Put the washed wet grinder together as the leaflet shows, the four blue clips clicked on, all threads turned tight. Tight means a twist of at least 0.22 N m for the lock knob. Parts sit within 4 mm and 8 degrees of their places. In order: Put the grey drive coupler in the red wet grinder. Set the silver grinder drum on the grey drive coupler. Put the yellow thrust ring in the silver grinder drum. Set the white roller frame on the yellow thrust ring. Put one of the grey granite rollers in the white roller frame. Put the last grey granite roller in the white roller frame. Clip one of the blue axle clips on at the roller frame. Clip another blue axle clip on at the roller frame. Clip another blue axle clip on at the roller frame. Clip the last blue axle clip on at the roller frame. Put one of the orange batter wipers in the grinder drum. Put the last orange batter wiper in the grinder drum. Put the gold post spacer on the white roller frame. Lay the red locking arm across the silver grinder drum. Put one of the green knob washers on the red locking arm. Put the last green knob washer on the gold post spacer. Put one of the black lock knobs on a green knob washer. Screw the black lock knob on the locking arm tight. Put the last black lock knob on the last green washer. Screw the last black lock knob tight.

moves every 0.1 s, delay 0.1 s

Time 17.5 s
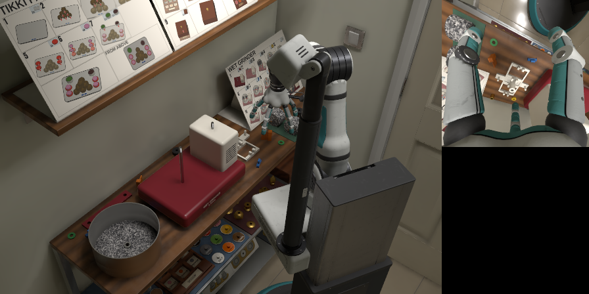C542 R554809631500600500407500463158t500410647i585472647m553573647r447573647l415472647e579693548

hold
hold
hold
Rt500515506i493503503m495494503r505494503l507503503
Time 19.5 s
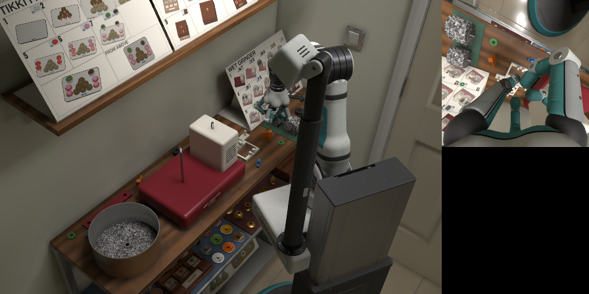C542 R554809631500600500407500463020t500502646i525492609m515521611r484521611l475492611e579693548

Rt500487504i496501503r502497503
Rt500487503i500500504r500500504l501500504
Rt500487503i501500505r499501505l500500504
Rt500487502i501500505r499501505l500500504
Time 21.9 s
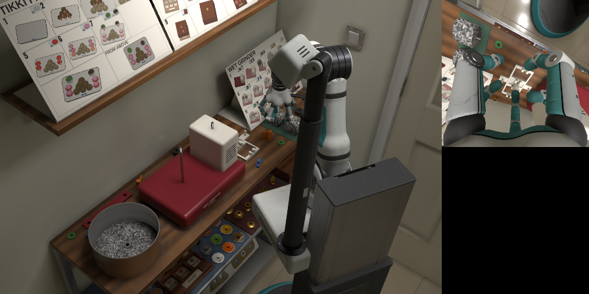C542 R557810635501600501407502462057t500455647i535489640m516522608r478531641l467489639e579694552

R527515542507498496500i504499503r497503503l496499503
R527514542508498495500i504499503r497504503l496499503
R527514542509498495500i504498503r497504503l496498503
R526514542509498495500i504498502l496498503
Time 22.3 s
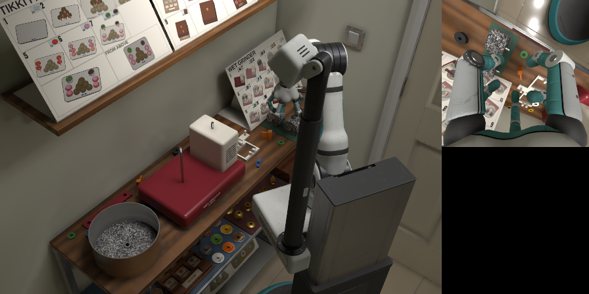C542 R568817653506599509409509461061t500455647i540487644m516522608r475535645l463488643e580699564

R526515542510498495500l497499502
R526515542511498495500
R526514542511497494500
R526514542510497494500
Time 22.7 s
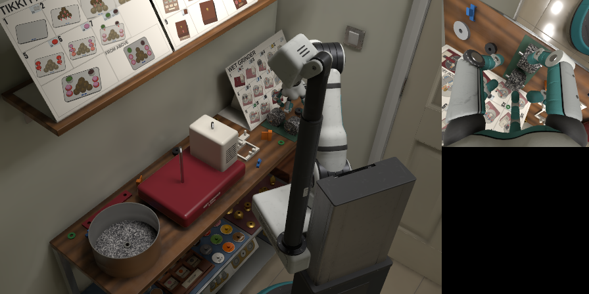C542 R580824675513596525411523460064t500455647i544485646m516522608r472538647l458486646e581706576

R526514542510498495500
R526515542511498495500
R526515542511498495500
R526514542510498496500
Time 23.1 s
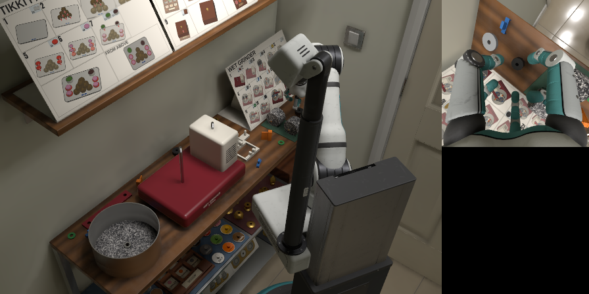C542 R592831694520590538415535461064t500455647i545485646m516522608r472538647l458486646e584715587

R526514541509498496500
R524513539508498497500
R521511535507499497500
R518509528505499498500
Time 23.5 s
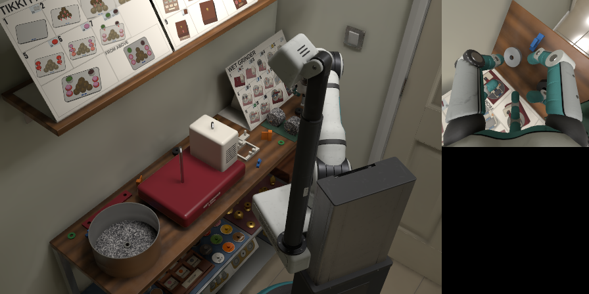C542 R603838712523584550418544463064t500455647i545485646m516522608r472538647l458486646e588727597

R513506521504499499500
R509504515503499499500
R507502510502500499500
R505501506
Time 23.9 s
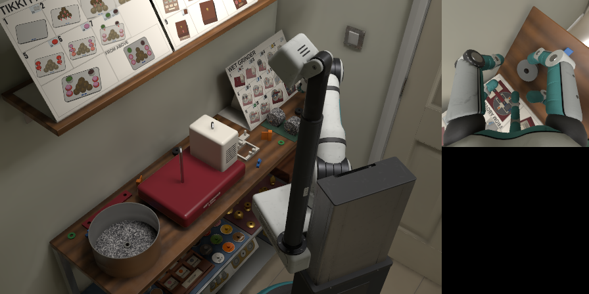C542 R609841723524581554420548464064t500455647i545485646m516522608r472538647l458486646e590736602

hold
hold
hold
hold
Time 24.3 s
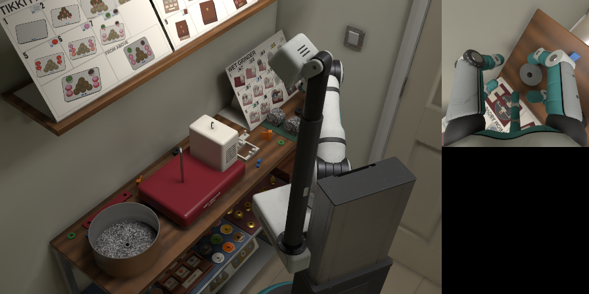C542 R610842725524580555420548465064t500455647i545485646m516522608r472538647l458486646e591738603

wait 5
R499498499
hold
hold
hold
R499507499
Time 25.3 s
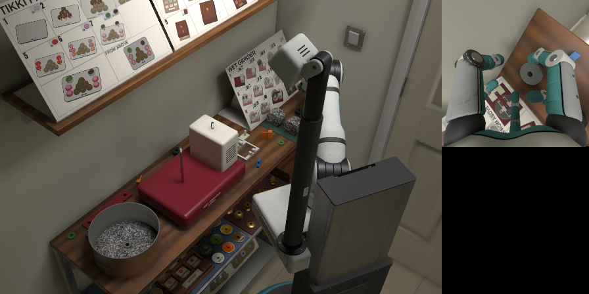C542 R610841725525580555420548465064t500455647i545485646m516522608r472538647l458486646e590738603

R498515498
R498518498
R499516498501499500500
R500512499
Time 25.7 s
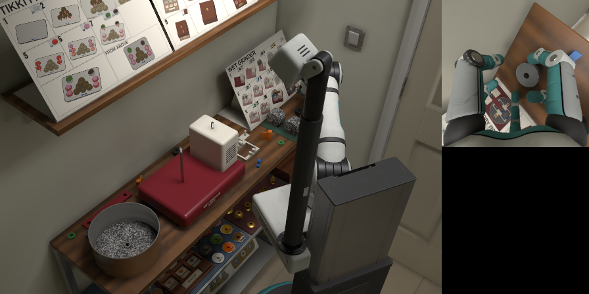C542 R609847724525580555420548465064t500455647i545485646m516522608r472538647l458486646e590741605

R500508499500500500500
R500504499
hold
hold
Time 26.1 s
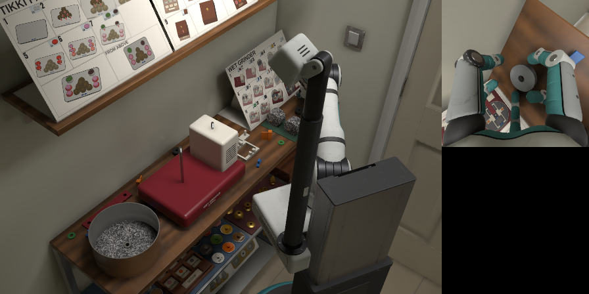C542 R609851724524580555420549465064t500455647i545485646m516522608r472538647l458486646e590743606

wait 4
Ri494502502r504494502
Rr504495502
Ri494502502r504495502
Ri494502502r504495502
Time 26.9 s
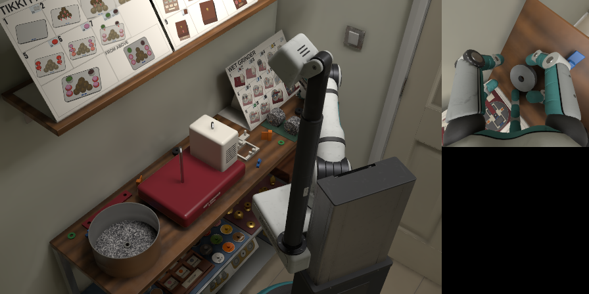C542 R609851724524580555420549465061t500455647i541486648m516522608r474535649l458486646e590743606

Ri494502502r504495502
Ri494502501r505493501
Ri492503500r505493500
Ri491503499r506491499
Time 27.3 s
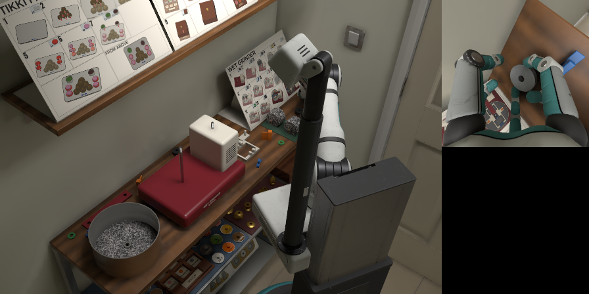C542 R609851724524580555420549465056t500455647i534489650m516522608r479528651l458486646e590743606

Ri491503499r508490497
Ri491504499
Ri490506498
hold
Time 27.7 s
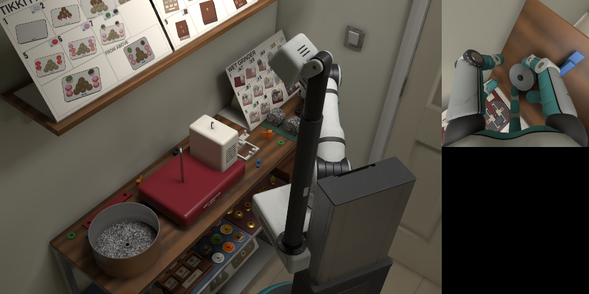C542 R609851724524580555420549465054t500455647i532488652m516522608r480525651l458486646e590743606

R500497499
R500489499
R500478498
R498466496
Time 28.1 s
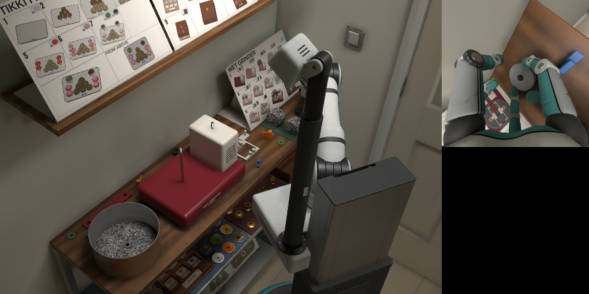C542 R609848724524580555420549465054t500455647i532489652m516522608r479525651l458486646e590742605

R494459493500499500500
R486458485
R479460476500498500500
R472464470500498500500
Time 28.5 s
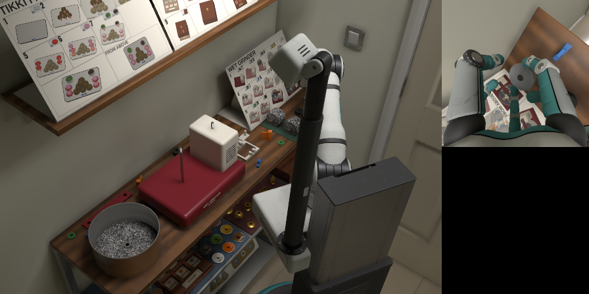C542 R605831720524580556421549464054t500455647i532489652m516522608r479525651l458486646e589730599

R469469467500497500500
R467474465500497500500
R466478463499497500500
R465480462499496500500
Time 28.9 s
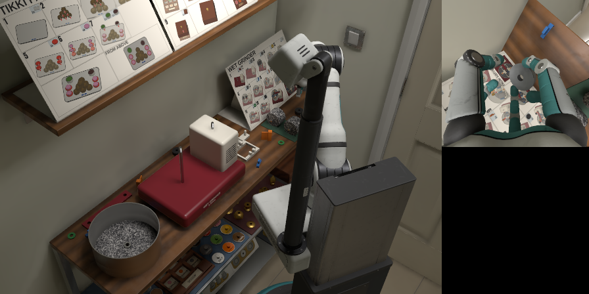C542 R593820707522579557422549461054t500455647i532489652m516522608r479525651l458486646e584714586

R465481462499496500500
R465482462499496500500
R465483462500496500500
R465483461500495501500
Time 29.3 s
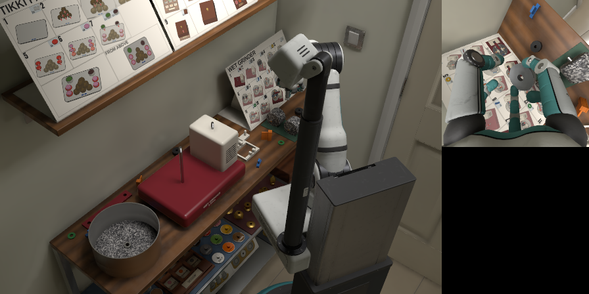C542 R576810689518579558425549456054t500455647i532489652m516522608r479525651l458486646e579703572

R465484461499495501500
R465484462499495500500
R465485462499495500500
R465485461499495500500
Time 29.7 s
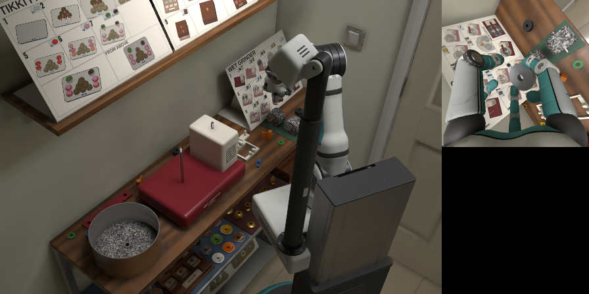C542 R562804674514579559428549451054t500455647i532489652m516522608r479525651l458486646e577696557

R465485461500495501500
R465485462500494501500
R465485462499494500500
R465485462499495500500
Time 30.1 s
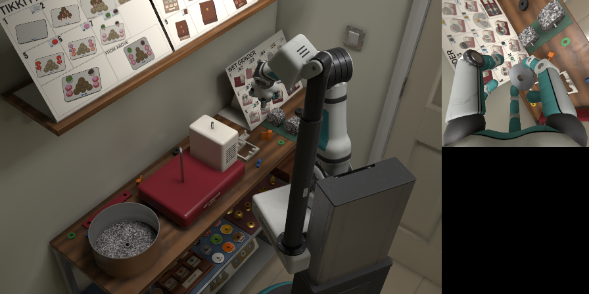C542 R546798658509579560432549446054t500455647i532489652m516522608r479525651l458486646e577692543

R465485462499495500500
R465486461499495501500
R464486461500495501500
R464487462500494500500
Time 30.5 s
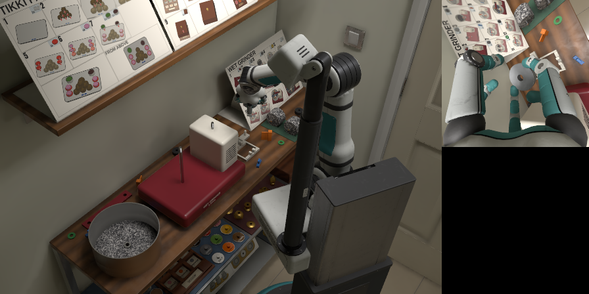C542 R528791639504579561437549440054t500455647i532489652m516522608r479525651l458486646e580690533

R464487462499494500500
R464488462499495501500
R464489462499496501500
R463492461499496500500
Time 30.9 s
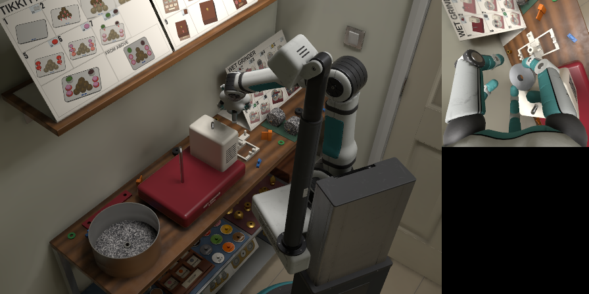C542 R514786624500579561442549436054t500455647i532489652m516522608r479525651l458486646e583689527

R462493461499496500500
R462496462499496501500
R464499463500496501500
R467501467500496500500
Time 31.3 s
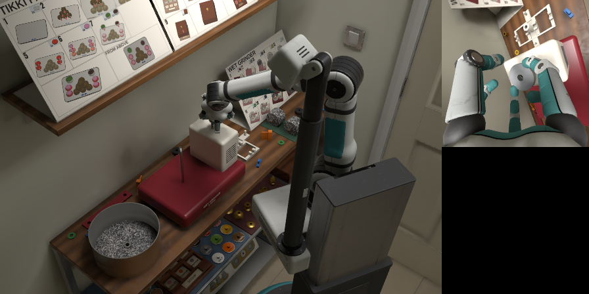C542 R495783605496580560446549432054t500455647i532489652m516522608r479525651l458486646e581689527

R472502472
R478502478499498500500
R484502484
R490501489
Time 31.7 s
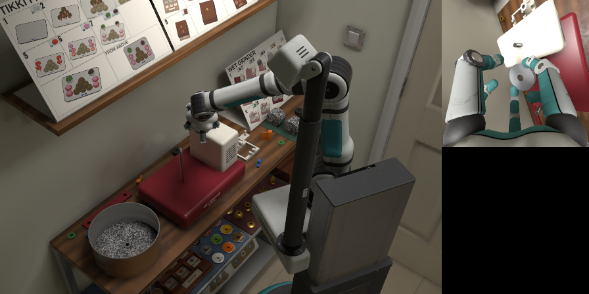C542 R484784593494580560448549430054t500455647i532489652m516522608r479525651l458486646e576690528

R494500493
R498500496500499501500
hold
R501499500
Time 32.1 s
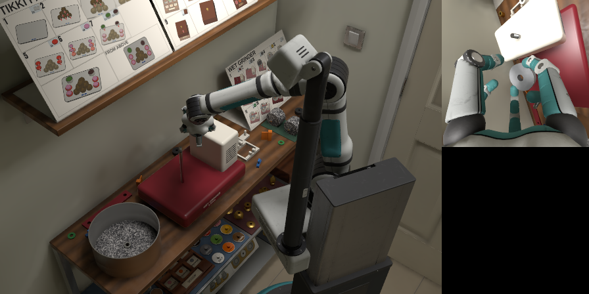C542 R481785591493580560449549430054t500455647i532489652m516522608r479525651l458486646e573690528

hold
R501499500
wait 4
R502499501
R503500501
hold
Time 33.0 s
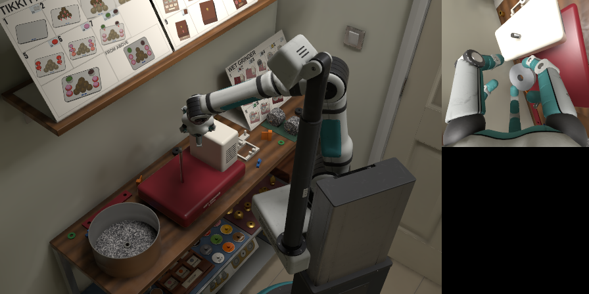C542 R481785591493580560449549429054t500455647i532489652m516522608r479525651l458486646e574690528

hold
hold
R495497493
R489496486
